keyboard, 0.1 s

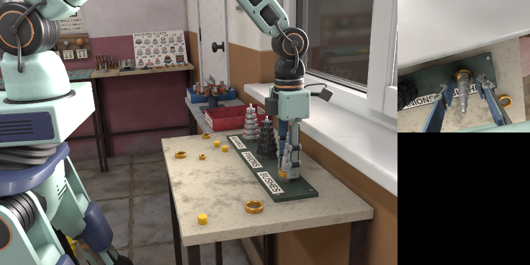R 188 356 828, 0 100 0, 16 0 -99, 44. Base. Camera 1206, -2 30 95, 100 6 0

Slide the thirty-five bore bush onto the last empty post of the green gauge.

> x12
